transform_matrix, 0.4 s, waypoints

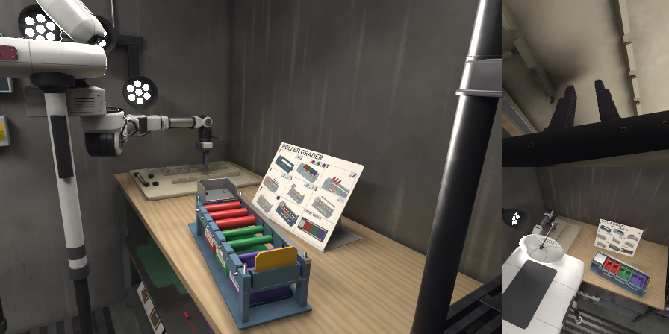R 772 371 71, 0 -1 -100, -14 -99 1, 28. Base. Camera 97 -1164 516, 51 82 -27, 85 -52 4
matrix: 0.991 -0.135 -0.002 0.772 -0.135 -0.991 -0.012 0.371 0.000 0.012 -1.000 0.071; gripper: 0.028
base: 0.000 0.000 0.000

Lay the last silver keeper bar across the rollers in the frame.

matrix: 0.999 -0.044 0.001 0.733 -0.044 -0.999 -0.014 0.500 0.001 0.014 -1.000 0.061
